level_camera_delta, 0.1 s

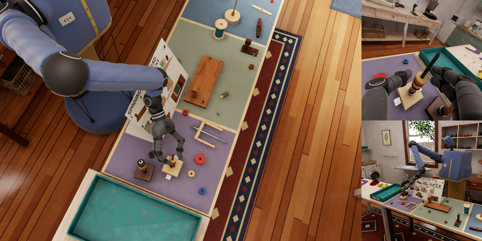R 9 1254 322, 33 52 -78, -80 -28 -53, 44, tips 0 -33 177, 15 33 178, -15 32 178. Base. Camera 1430, 3 93 36, 100 -3 0

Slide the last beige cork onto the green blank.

R497499502508491509499t500500500i500499500m500500500 B500500500
